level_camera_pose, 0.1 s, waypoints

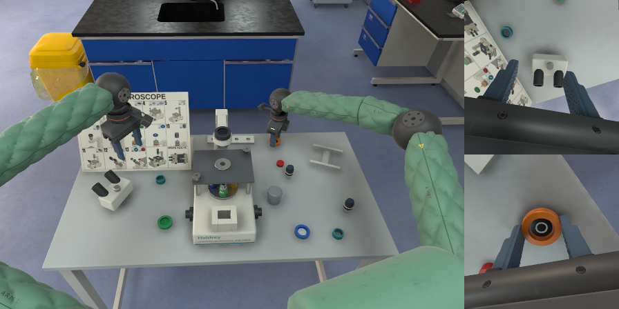R 198 930 1020, 0 100 0, 45 0 89, 48. L -295 678 698, 0 100 0, -54 0 -84, 61. Camera 950, 1 71 71, 100 -2 0
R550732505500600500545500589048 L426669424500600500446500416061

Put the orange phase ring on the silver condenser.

R545714499501600500545500589038
